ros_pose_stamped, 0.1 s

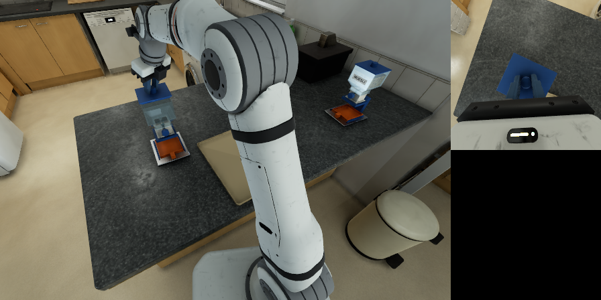R 628 326 1213, 27 31 -91, 76 -65 0, 22. Camera 2 142 1568, 66 -7 -74, -11 -99 0
pose: {position: {x: 0.6276, y: 0.3264, z: 1.2127}, orientation: {x: -0.888, y: -0.410, z: -0.191, w: 0.089}}
gripper: {position: 0.0222}

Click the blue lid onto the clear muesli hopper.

pose: {position: {x: 0.6278, y: 0.3264, z: 1.2094}, orientation: {x: -0.888, y: -0.410, z: -0.191, w: 0.089}}
gripper: {position: 0.0000}
